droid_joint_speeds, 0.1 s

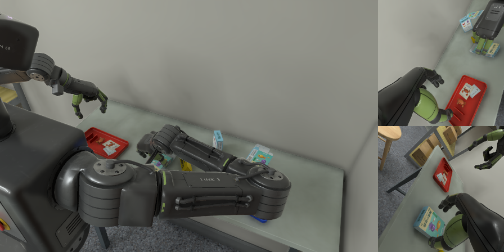R joints 69 57 -90 132 50 -46 -2, 379 -102 49, 34 -5 -94, 18 98 1, 68, tips 15 6 124, 24 88 125, 6 88 125, -10 40 67, -21 39 60. L joints 70 60 -65 135 65 -73 39, 393 147 154, 1 1 -100, -82 57 0, 60, tips 15 -9 124, 24 -84 125, 6 -84 125, -10 -40 67, -21 -39 60. Torso joints 382. Base. Camera -195 -481 773, 70 31 -65, 42 -91 1

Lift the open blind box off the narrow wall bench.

[-0.17, -0.01, -0.04, -0.05, -0.21, 0.08, 0.03, 0.29, -0.001, 0.013, 0.000, 0.000, 0.000, 0.000, 0.000, 0.000, 0.000, 0.000, 0.000, 0.000, 0.000, 0.000, 0.000, 0.00, 0.00, 0.00, 0.00, 0.00, 0.00, 0.00, 0.37, 0.000, 0.000, 0.000, 0.000, 0.000, 0.000, 0.000, 0.000, 0.000, 0.000, 0.000, 0.000, 0.000, 0.000, 0.000, 0.000, 0.000, 0.000, 0.00]
